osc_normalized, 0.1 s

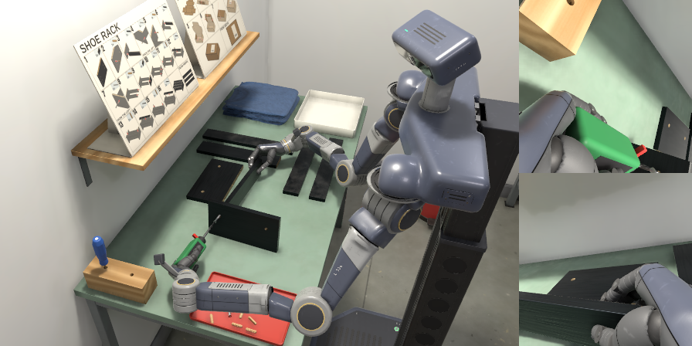R 560 -275 50, 18 82 -54, 97 -7 22, 9, tips 15 38 124, 21 63 125, 4 61 125, -13 59 121, -28 59 110. L 591 216 102, -2 -100 -10, -70 -6 71, 35, tips 14 -21 124, 19 -71 126, 3 -72 126, -13 -65 122, -28 -67 109. Base. Camera 131 1002 1093, 24 -75 -62, -95 -31 0

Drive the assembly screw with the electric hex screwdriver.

[0.000, 0.000, 0.000, 0.000, 0.000, 0.000, 1.00, 0.000, 0.000, 0.000, 0.000, 0.000, 0.000, 0.000, 0.000, 0.000, 0.000, 0.000, 0.000, 0.000, 0.000, 0.000, 0.000, -0.008, -0.002, 0.000, 0.000, 0.000, 0.59, 0.000, 0.000, 0.000, 0.000, 0.000, 0.000, 0.000, 0.000, 0.000, 0.000, 0.000, 0.000, 0.000, 0.000, 0.000, 0.000, 0.000, 0.000]
